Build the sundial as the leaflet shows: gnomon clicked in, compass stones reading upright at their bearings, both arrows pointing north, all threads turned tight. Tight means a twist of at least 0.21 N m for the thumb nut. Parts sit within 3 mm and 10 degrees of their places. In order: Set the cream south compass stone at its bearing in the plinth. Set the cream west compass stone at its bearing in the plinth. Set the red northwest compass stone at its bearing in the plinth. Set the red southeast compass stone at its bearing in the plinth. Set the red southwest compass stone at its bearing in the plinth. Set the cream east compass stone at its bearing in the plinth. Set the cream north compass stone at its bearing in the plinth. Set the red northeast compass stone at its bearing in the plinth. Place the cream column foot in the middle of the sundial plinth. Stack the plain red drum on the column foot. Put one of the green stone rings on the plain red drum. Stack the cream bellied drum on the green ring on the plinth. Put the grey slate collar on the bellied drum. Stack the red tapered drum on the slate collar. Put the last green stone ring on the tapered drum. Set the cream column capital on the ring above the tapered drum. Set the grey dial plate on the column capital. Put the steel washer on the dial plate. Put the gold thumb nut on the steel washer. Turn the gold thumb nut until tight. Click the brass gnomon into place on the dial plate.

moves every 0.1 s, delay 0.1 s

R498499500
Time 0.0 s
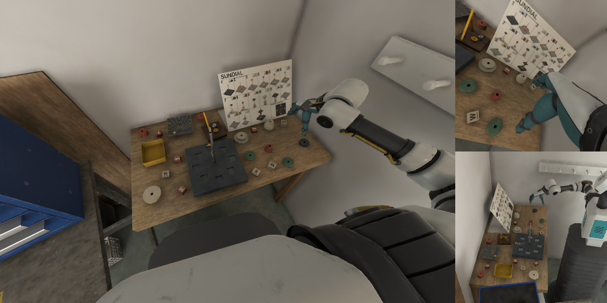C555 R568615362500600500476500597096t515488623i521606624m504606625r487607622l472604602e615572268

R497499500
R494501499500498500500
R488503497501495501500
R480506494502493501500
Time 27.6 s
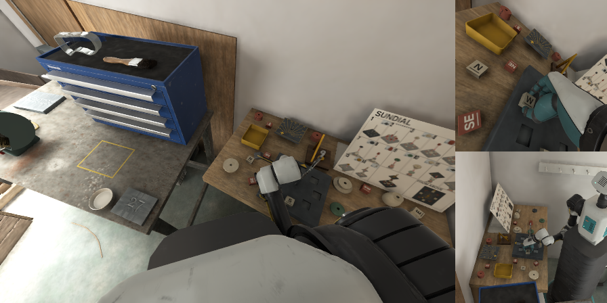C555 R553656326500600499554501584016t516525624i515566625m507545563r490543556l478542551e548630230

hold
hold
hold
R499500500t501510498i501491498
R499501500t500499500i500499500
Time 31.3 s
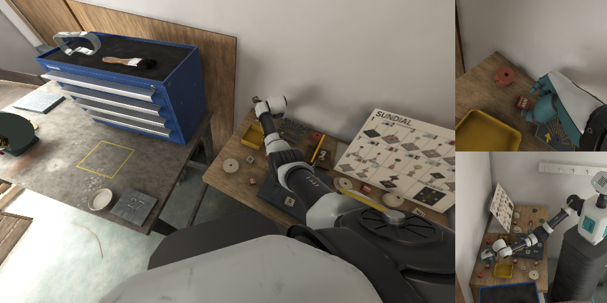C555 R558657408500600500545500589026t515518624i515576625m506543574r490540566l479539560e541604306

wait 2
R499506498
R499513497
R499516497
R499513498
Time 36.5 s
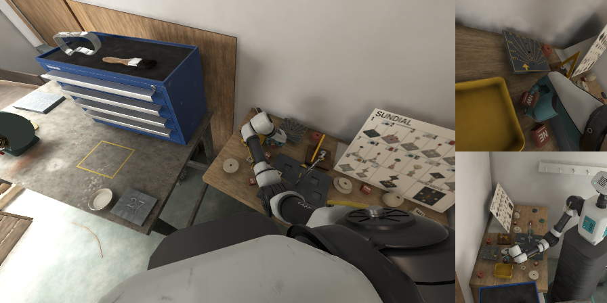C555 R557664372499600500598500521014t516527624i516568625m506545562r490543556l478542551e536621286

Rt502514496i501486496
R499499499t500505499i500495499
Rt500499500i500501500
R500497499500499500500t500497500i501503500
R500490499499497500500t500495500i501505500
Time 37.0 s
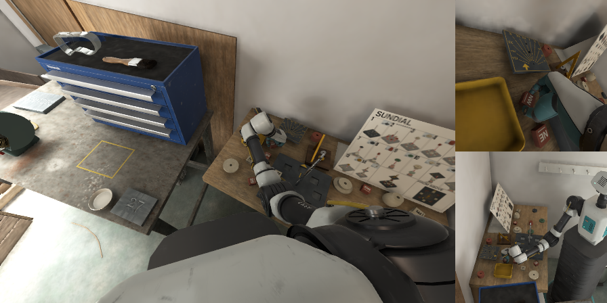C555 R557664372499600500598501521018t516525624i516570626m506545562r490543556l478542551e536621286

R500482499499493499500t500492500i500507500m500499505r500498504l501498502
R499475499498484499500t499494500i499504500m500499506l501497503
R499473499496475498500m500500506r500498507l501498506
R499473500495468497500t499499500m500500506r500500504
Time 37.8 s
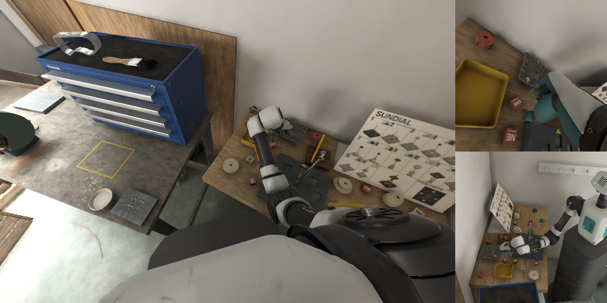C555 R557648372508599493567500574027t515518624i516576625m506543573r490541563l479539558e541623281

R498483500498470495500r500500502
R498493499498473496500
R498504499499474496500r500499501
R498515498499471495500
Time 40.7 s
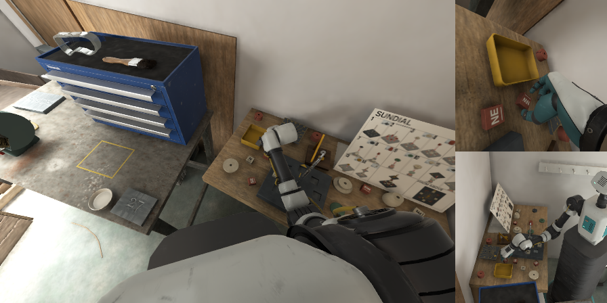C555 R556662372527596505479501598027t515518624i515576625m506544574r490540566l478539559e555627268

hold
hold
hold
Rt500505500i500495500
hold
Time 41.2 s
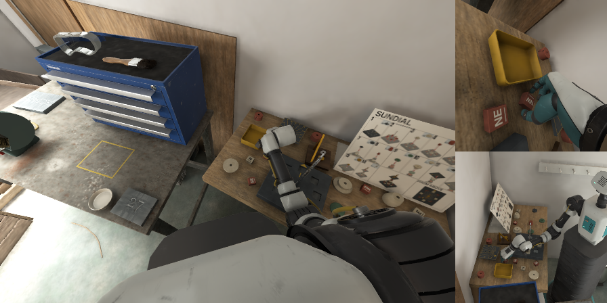C555 R556664372527596505479500598026t515519624i515575625m506544574r490540566l478539559e555627268

Rt500505500i500495500
Rt500504500i500494500
Rt500504500
Rt500504500i500494500
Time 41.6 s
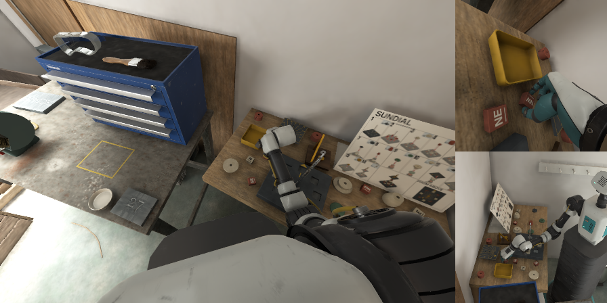C555 R556664372527596505479500598017t515524625i515569626m506544574r490540566l478539559e555627268

Rt500503499i500496499
Rt501510498i502489497m500500498r500500498l500500499
Rt502517495i503482494m500500497r500500497l501500497
Rt502520494i503481494m500500497r500500497
R499493499t501521494i502481494m500500497r500500497l501501497
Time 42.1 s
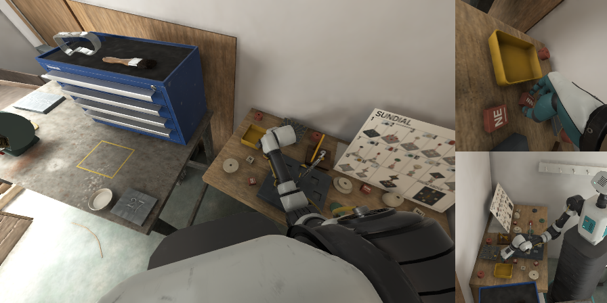C555 R556664372527596505479500598015t515525624i516567625m506544572r490540564l479539557e555627268

R498484499m500500497r500500497
R497471498502496499500t501520495m500500497r500500497l500501498
R494459495505489497500m500500497r500500497l500500498
R492453491509481494500
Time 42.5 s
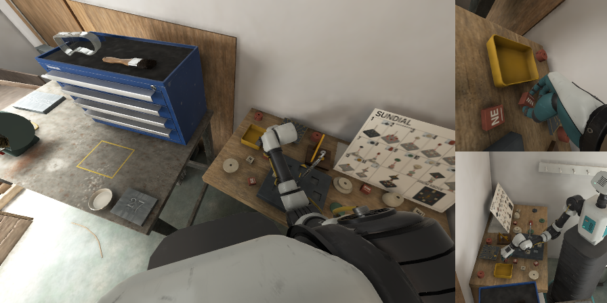C555 R556656372528596508475499597015t515525624i515567625m506544568r490540560l479540554e557627267

R490451489515476493500t502520494m500500497r500501497l500501498
R485451486516474495500
R476448483515475498500
R465447481511476501500m500501498r500501499l500501499
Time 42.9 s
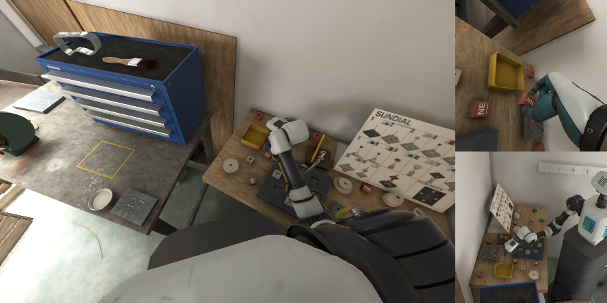C555 R551637369528589535445485582015t515526624i515567625m506544565r490541557l478541552e568625260

R457452481506479504500
R453459481502479505500
R450465481498479505500r499501499
R456474479495478504500
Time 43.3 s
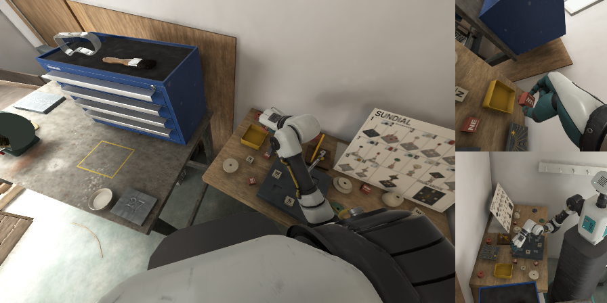C555 R536621363514586548427476564015t515526624i515567625m506545563r490542557l478542551e568625261

R468482477493479502500
R485490479493479500500
R501495484494479498500
R512499489494480497500
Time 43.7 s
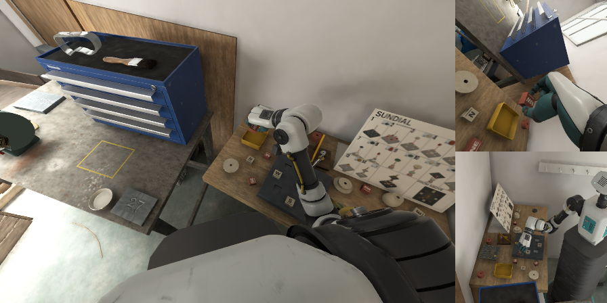C555 R523613354498590544412478541015t515526624i515567625m506545563r490542556l478542551e571622267

R519503492494477496500
R523506494494472495500
R527510495495468494500
R529513495497466494500
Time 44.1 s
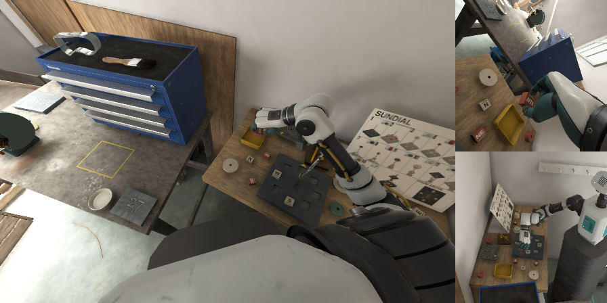C555 R529615349491593536402486511015t515526624i515567625m506545563r490542556l478542551e597601271

R532517494499465495500
R534521491500465496500
R538528486501465498500
R541536481502465500500
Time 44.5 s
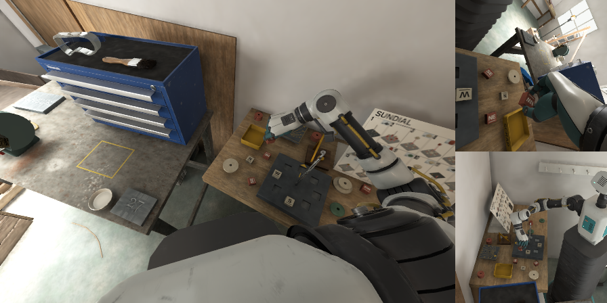C555 R543623345482595527409494459015t515526624i515567625m506545563r490542556l478542551e604591274

R543541478502467502500
R542543478501470503500
R537543482500475503500
R529540488499481502500
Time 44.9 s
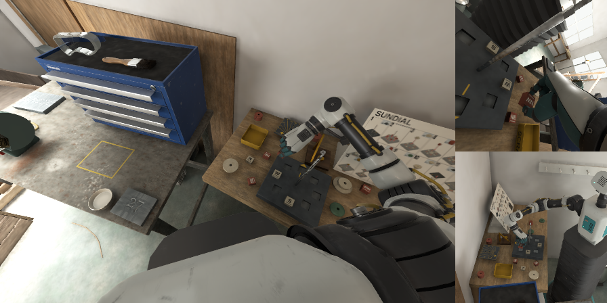C555 R560640337468593518435492424015t515526624i515567625m506545563r490542556l478542551e602594272

R518533494499488501500
R508526498
R502516499
hold
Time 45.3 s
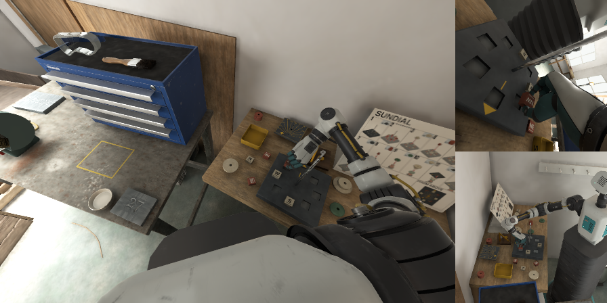C555 R566651335463592512447490416015t515526624i515567625m506545563r490542556l478542551e597600273

hold
hold
hold
R499499500
hold
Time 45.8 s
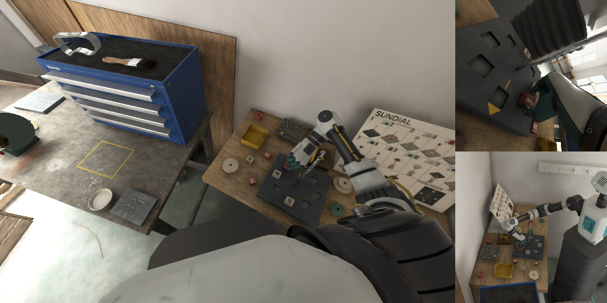C555 R567653335464592512447490416015t515526624i515567625m506545563r490542556l478542551e596601273

hold
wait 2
R499499499500499499500
R498500500498497499500t500519494r500501500
R498501500498496499500
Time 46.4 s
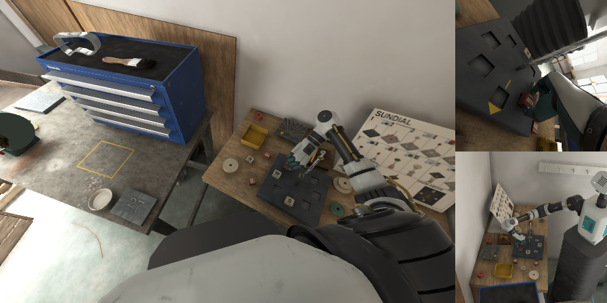C555 R567654335465593511448490415015t515526624i515567625m506545563r490542556l478542551e595602274

R498502500
R500501499
R502500500500500499500
R502499500501500497500
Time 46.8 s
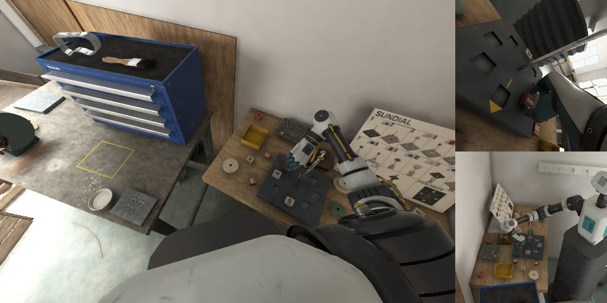C555 R567655335465593509450489414015t514526624i515567625m506545563r490543556l478542551e593604275

R498499499502500492500
R496499499502500489500
R496500499502500490500
R497501499501500494500
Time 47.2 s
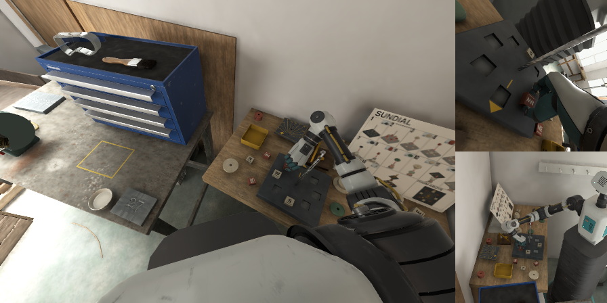C555 R567655335476596511449497414015t514526624i515567625m506545563r490543556l478542551e592605274

R498503499
R498503499t502519495
hold
hold
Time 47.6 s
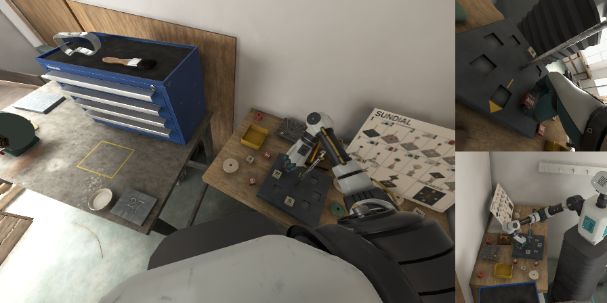C555 R566656335478597512449499414015t514526624i515567625m506545563r490543556l478542551e591606274

R499501500t501510498i501490498
Rt500501500i500500501
Rt500498500i500502500
R499499500t500496500i500504500
R498490500500501500500t500493500i500508500m500500502r500499502l500499501
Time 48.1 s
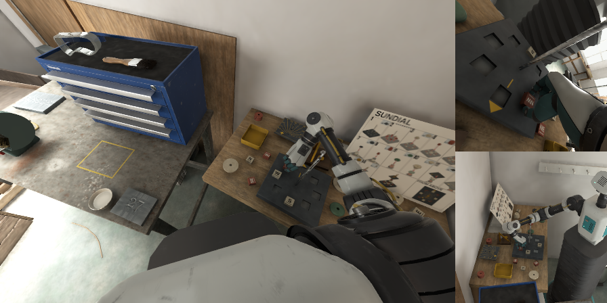C555 R567656335478597512449499414017t514524624i514569626m506545563r490543556l478542551e591606274

R498478500500503500500t501492500i501508499m500500506r500500504l501498505
R496461499500507498500t501496500i501504500r500499504l500499503
R493449496498512497500i500501500m500500506r500497504l501498503
R484441493497519495500m500499505r500498504l501498503
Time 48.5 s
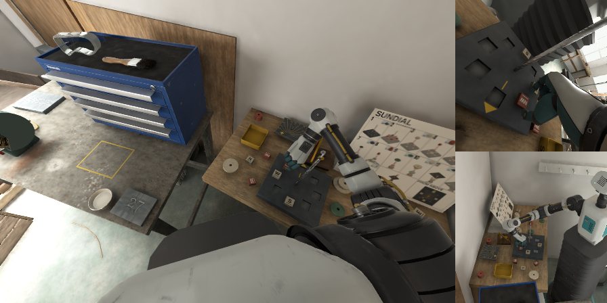C555 R566649335480597512445499416028t515517624i515576625m506545568r490542560l478540555e596602273

R475441491495524495500m500499505r500499505
R461448487494528495500
R451457484493529496500l500500501
R445464483493529497500l500500501
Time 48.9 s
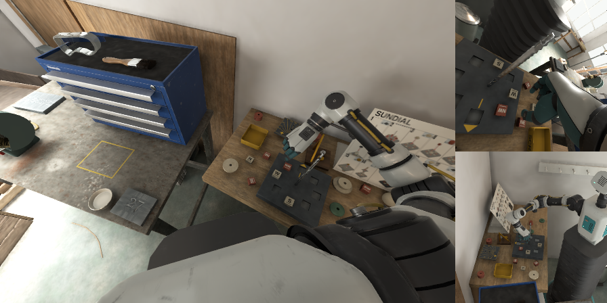C555 R557627332491599512423500437027t515517624i515576625m506544574r490540565l479538558e608584272

R447468484493526497500
R453474486494522498500l500501501
R461483489496517499500
R468502491496513500500
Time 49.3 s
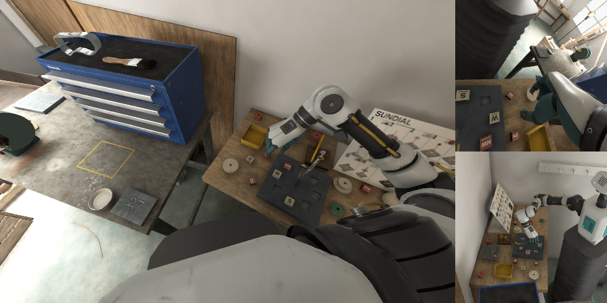C555 R538614325499600504405501468027t515517624i515576625m506544574r490540566l479538559e608585274

R473521493497510500500
R479542494498506500500
R485555496
R490563497500501500500
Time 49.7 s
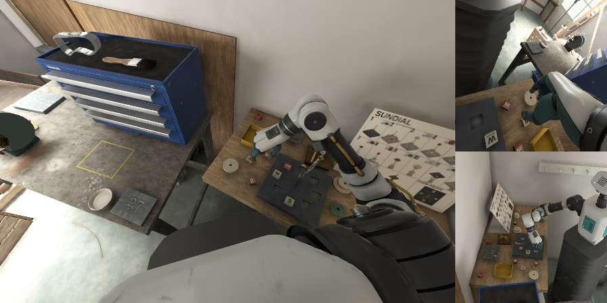C555 R527621321500600500402500482027t515517624i515576625m506544574r490540566l478539559e594605271

R493563498
R496556498
R498546499
R499533500
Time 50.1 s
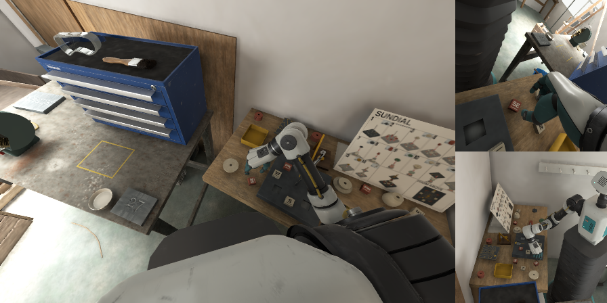C555 R525649320499600500401499483027t515518624i515576625m506544574r490540566l478539559e573624257

R499521500
R499510500
hold
hold
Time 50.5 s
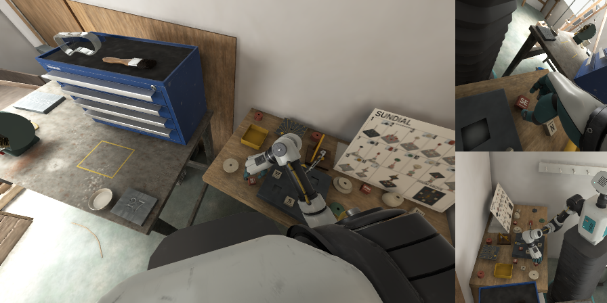C555 R525657320500600500402500483027t515518624i515576625m506544574r490540566l478539559e570625254

hold
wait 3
R498506499
R498514499
R498518499
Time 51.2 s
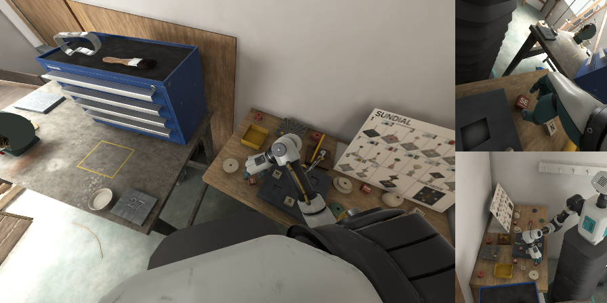C555 R525658320500600500402500483027t515518624i515576625m506544574r490540566l478539559e568626253

R499514500
R499508500
R499503500500500499500
hold
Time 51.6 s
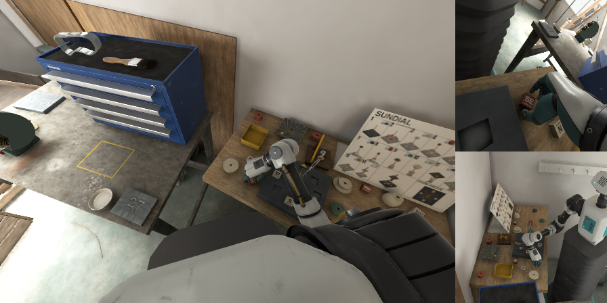C555 R525663320500600500401500483027t515518624i515576625m506544574r490540566l478539559e567627252

R499498500
hold
Rt500505500i500495500
hold
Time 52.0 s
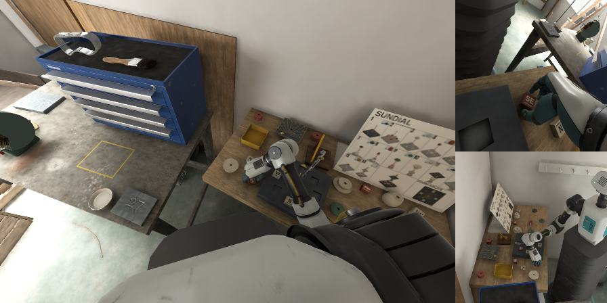C555 R525664320500600500402500483027t515518624i515576625m506544574r490540566l478539559e566627253

Ri500495500
Rt500503500i500495500
Rt500503500i500495500
Rt500503500i500495500
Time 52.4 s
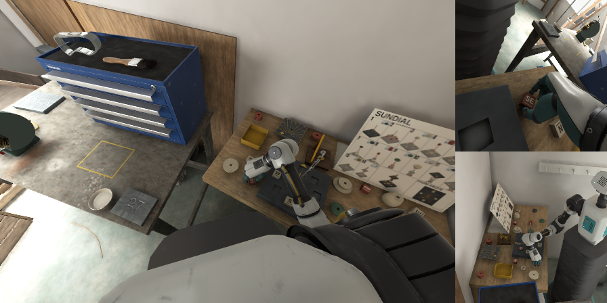C555 R525664320500600500402500483020t515522624i515570625m506544574r490540566l478539559e566627253

Rt500503500i500497500
Rt501506499i501493498m500500499
Rt501513497i502486496m500500497r500500497l501500498
Rt502519495i503480494
R499493500500502500500m500500497r500500497l501501497
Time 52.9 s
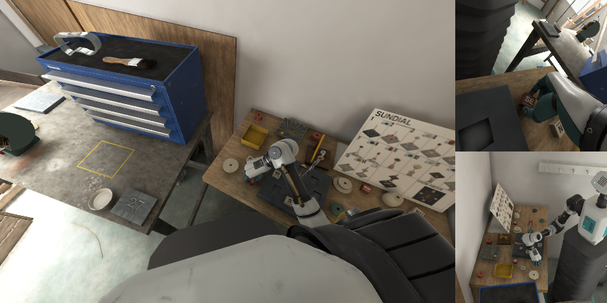C555 R525664320500600500402500483016t515524624i515567625m506544573r490540565l479539559e566627253

R498483501500504500500t502520495i503481494m500500497r500500497
R499472505501512499500m500500497l501500498
R499464510501523499500t501520494m500500497r500500497l500500498
R499460515501532499500
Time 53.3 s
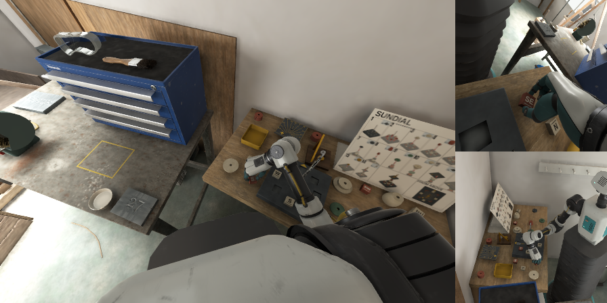C555 R525656322501600501400501494015t515525624i516566625m507544569r490540561l479540555e571625253

R498462517501537498500m500500497r500501497l500500498
R498464519501538498500
R497465520501539498500t502519495m500500497r500501498l500501498
R498465521501537497500
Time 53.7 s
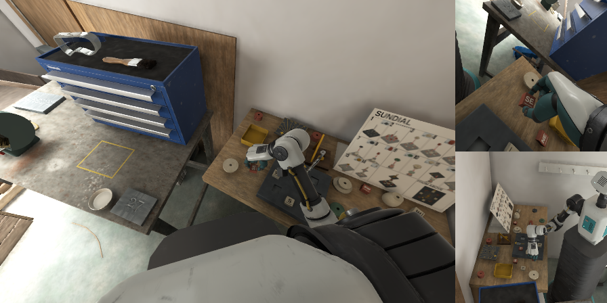C555 R524643328503600501407503537015t515525624i516566625m507544566r490541558l479540553e570626253

R498465521501533497500
R498469518500524498500m500501499r500501499l500501499
R498475514500515499500
R499484509500507499500
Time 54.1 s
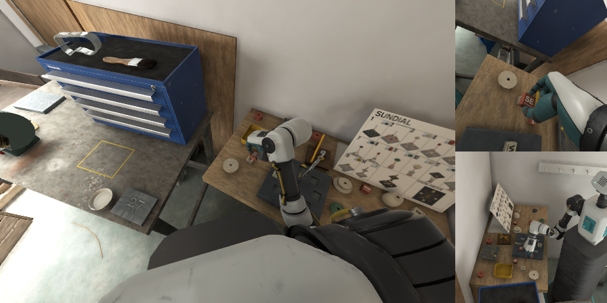C555 R525630336506600500432504574015t515525624i516566625m507544564r490541557l478541552e551630260

Rr499501499
R499497500
hold
hold
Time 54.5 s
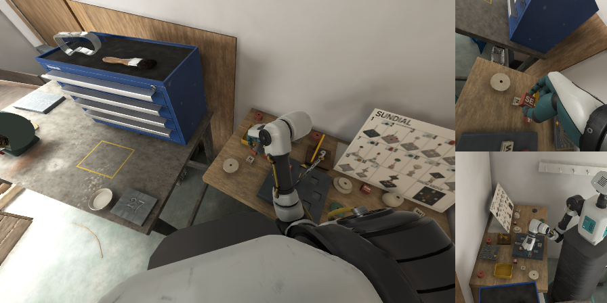C555 R525626338506600499437504578015t515525624i516566625m507545563r490543556l478542551e546629264

B500500499
B498502491
Rt503520495 B494504475
B490507457
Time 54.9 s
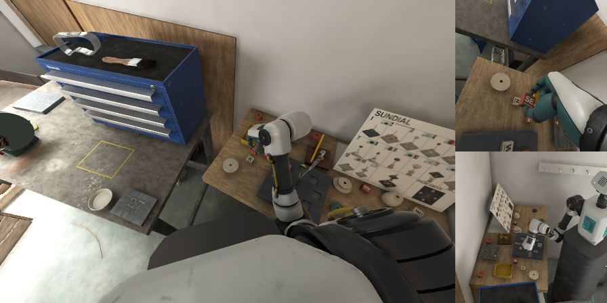C555 R525626338506600499437505578015t515525624i516566625m507545563r490543556l478542551e546629262

B488509443
B486511435
B485512431
B485512433
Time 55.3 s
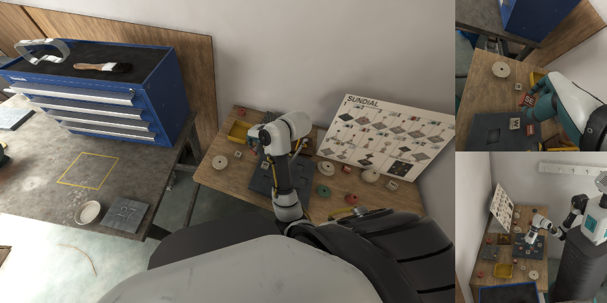C555 R524626338506600500437504578015t516525624i516566625m507545563r490543556l478542551e545630263

B487510441
R499499501 B490508453
B493505469
hold
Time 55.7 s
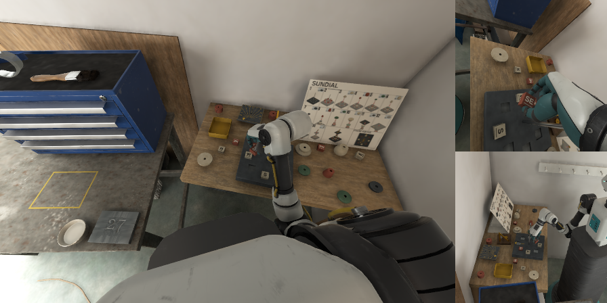C555 R525626338506600500437504578015t516525624i516566625m507545563r490543556l478542551e546630265

hold
hold
hold
hold
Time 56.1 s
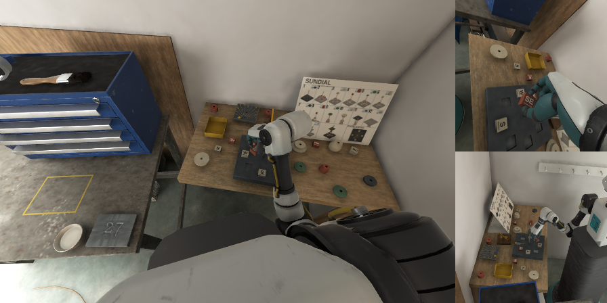C555 R525626338506600500437504578015t516525624i516566625m507545563r490543556l478542551e547629264

hold
hold
hold
hold
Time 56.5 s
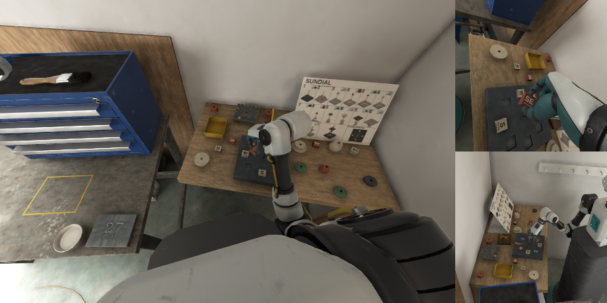C555 R525626338506600500437504578015t516525624i516566625m507545563r490543556l478542551e546629264

R502503492500501500500
R505507484500503500500
R509511474500509499500
R511514470500515498500
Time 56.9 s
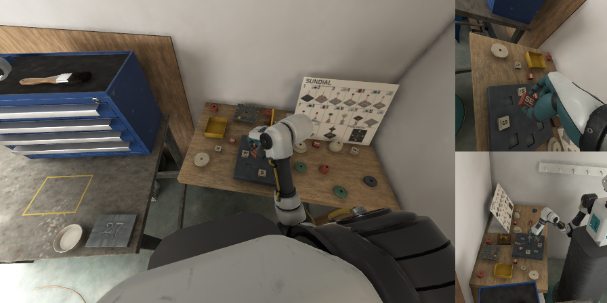C555 R526628334506600499439504579015t516525624i516566625m507545563r490543556l478542551e548631256

R512517472498517497500
R513518479498517497500
R518516485499518496500
R523515489500520496500
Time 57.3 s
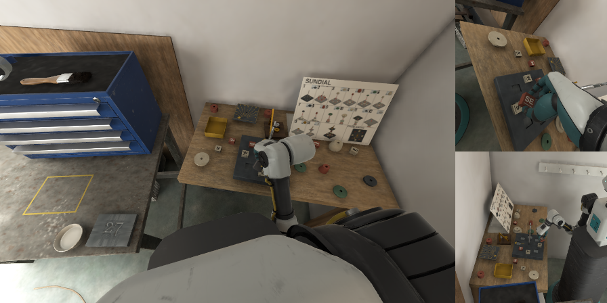C555 R532635324509600496460507591015t516525624i516566625m507545563r490543556l478542551e543632241

R521512495500520498500
R517511501500521501500
R519512510500523501500
R524517517499526499500
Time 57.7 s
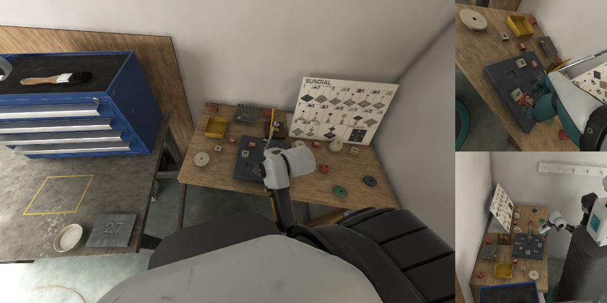C555 R540640322509599494483508598015t516525624i516566625m507545563r490543556l478542551e546631236

R526522520498524498500
R523525518499520498500
R515522512499513499500
R507516505500507499500
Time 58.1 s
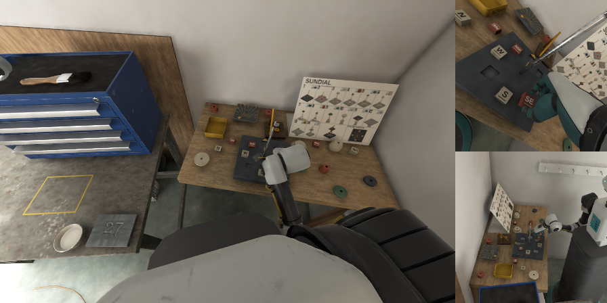C555 R550649329507599489515510598015t516525624i516566625m507545563r490543556l478542551e555630239

R501508501
hold
hold
hold
